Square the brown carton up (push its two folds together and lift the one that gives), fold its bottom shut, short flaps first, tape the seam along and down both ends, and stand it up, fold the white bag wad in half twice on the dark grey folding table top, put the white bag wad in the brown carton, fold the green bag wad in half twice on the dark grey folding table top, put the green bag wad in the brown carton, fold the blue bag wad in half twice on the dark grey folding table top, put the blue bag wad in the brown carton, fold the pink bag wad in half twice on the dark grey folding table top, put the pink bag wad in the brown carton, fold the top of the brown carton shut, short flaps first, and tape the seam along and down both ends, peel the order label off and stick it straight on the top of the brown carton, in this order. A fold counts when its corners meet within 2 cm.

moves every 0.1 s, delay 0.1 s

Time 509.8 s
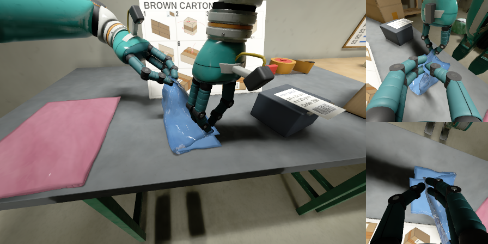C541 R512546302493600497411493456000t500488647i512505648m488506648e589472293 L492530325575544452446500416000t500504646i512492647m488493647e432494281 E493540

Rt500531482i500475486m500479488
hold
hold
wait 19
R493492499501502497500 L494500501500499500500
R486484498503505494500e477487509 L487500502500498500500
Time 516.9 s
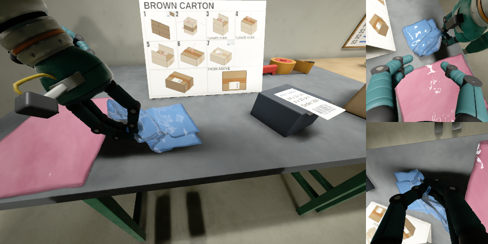C541 R472546297537593504408538490000t500494645i512501647m488504646e523473291 L443523322562577485476500403055t500537646i512464646m488464646e386488260 E493540

R488509495500500497500
R485511493500500497500
R485511493501500497500
R486511494501500497500
R487510494501500497500t500525485m500481490
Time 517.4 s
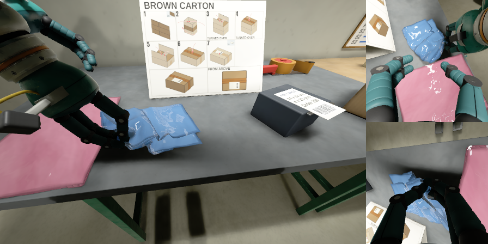C541 R467550294541591505410541490000t500494645i512501647m488504646e515476285 L444523322563576485476500403055t500537646i512464646m488464646e386488260 E493540

R492506496t500516491i500489493m500489494
R496502499t500498497i500507498m500505498
Rt500486500i500518500m500516500
R500500500t500483501i500520500m500517500
Rt500485502i500517501m500514501
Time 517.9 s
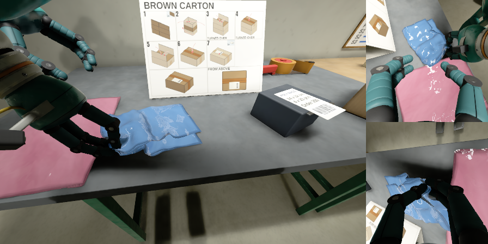C541 R463553293544590505411544490001t500490643i512507645m488509645e509479280 L444523322563576485476500403055t500537646i512464646m488464646e386488260 E493540

Rt500494501i500507501m500506501
hold
Rt500501500i500499500
Rm500499500
R499500500
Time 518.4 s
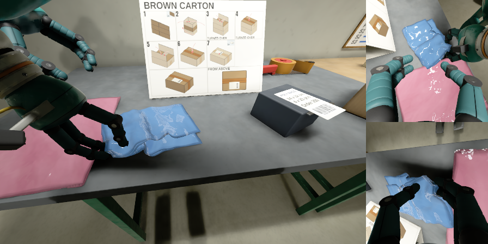C541 R463553293544590505411544490027t500477645i512522647m488522647e509479280 L444523322563576485476500403055t500537646i512464646m488464646e386489260 E493540

hold
hold
R499500500
hold
hold
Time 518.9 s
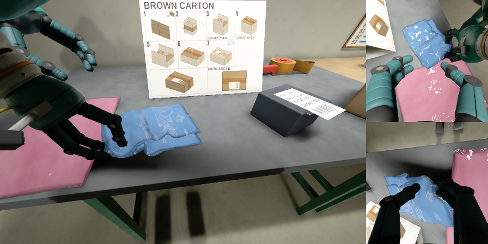C541 R463553293544590505411544490026t500478645i512521647m488521647e509479280 L444523322563576485476500403055t500537646i512464646m488464646e386489260 E493540

R499498500t500496500i500504500m500504500
R494488499t500487500i500513500m500513500
R490478498t500486500i500514500m500514500
R490474499e492483497
R494475499499500501500e498482502
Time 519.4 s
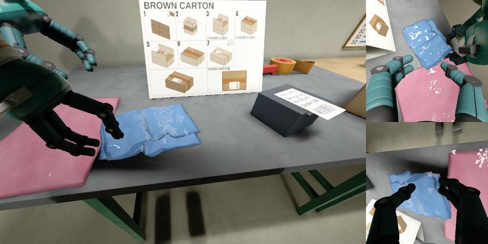C541 R460547292544590505411544490050t500466645i512533647m488533647e507476279 L444523322563576485476500403055t500537646i512464646m488464646e386488260 E493540

R504479500499500507500
R515482502498500513500
R523485503498500517500
R526486503498500517500
R526488502497500517500
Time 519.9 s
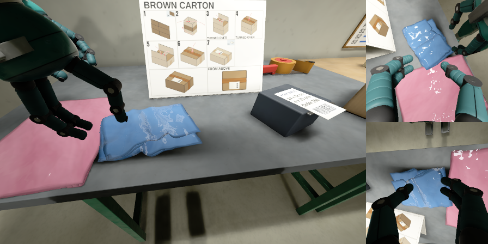C541 R465537293524597504404525489055t500463645i512536647m488536647e522468290 L444522322563576485476500403055t500537646i512464646m488464646e386488260 E493540

R525491502497500517500
R526494503497500515500
R527497503498500513500
R527501503498500512500
R527504503498500510500e548506500
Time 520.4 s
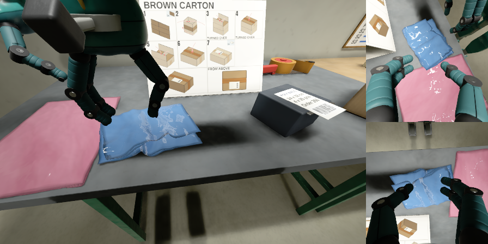C541 R478533294496600500401496489055t500463645i512536647m488536647e553468299 L444522322563576485476500403055t500537646i512464646m488464646e386488260 E493540

R527507504498500510500e547506497
R528509504498500510500
R528510504498500510500
R528509504499500510500
R528509503499500510500
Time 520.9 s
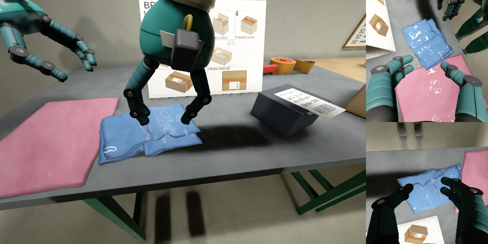C541 R493537296476597497404476489055t500463645i512536647m488536647e580473296 L443522322563576485476500403055t500537646i512464646m488464646e386489260 E493540

R526509503499500509500
R516505502499500505500
hold
R499500500500500500500
hold
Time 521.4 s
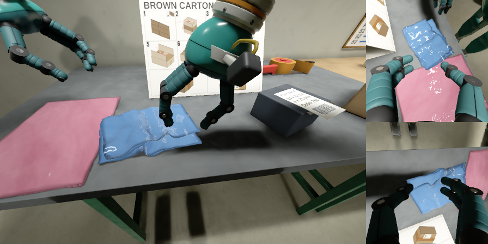C541 R501540297466594496407466490055t500463645i512536647m488536647e596476290 L443522322563576485476500403055t500537646i512464646m488464646e386488260 E493540

R501501501499502500500 L502501499501502501500t500496500i500504500m500504500
R507501507495512502500 L512504493505512505500t500495500i500505500m500505500
R512501514490524505500 L523507488510522508500t500495500i500505500
R514502517488529506500 L528509486513527510500t500495500i500505500m500505500
R514502517488530506500 L527510484513528511500i500502500m500502500
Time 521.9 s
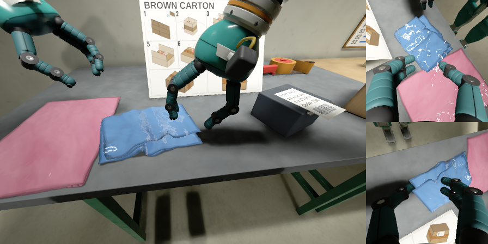C541 R505540301461592496409462515055t500463645i512536647m488536647e600477288 L450525319552583480455507411046t500532646i512469647m488468646e388488262 E493540

R513502516488529505500 L527510484513528511500t500488497i500509498m500509498
R512503516488529505500 L527510484513528510500t500496499i500503500m500502500
R509505516489529505500 L528510484512528510500t500502500i500501500
R507506516489527505500e509503493 L527511485512526510500i500498501
R503508516490525505500 L525512486510521508500
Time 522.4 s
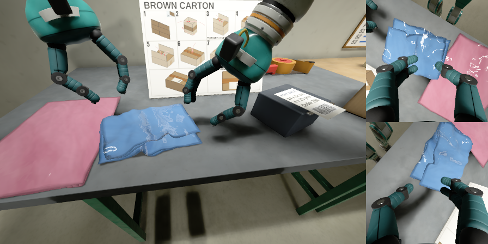C541 R510542310451587500436464568055t500463645i512536647m488536647e608480281 L464531310524596483415512449036t500527645i512473646m488473646e395488268 E493540

R500509515491523504500 L524512487507516506500
R497510515492522504500 L523513487505512504500i500499500e513502508
R495511515492522504500 L522514487505511504500
R494512515491522504500 L522514488505510504500
R494511515492521504500 L523514489505510503500
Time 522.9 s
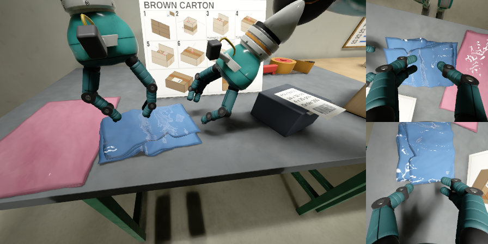C541 R509547318446584508474474593055t500463645i512536647m488536647e608485280 L476538302510599491403507475040t500529645i512472647m488472646e403490273 E493540

R497507509495513503500 L523515488505510503500
L522515488504510504500
R500500500 L522514488504510504500
L521513489505510503500
L513509493503506502500
